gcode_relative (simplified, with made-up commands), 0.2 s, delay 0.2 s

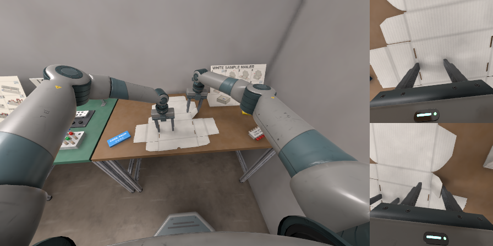R 784 -108 59, 0 13 -99, 6 -99 -13, 64. L 659 83 15, 0 0 -100, 6 -100 0, 81. Base. Head -4 47. Camera 131 -6 646, 67 -5 -74, -7 -100 0

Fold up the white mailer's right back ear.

T1 G91 G1 X-1.6 Y26.7 Z-8.7 A0.0 B0.0 C0.0 S63.7
T2 G91 G1 X0.0 Y0.0 Z0.0 A0.0 B0.0 C0.0 S80.4
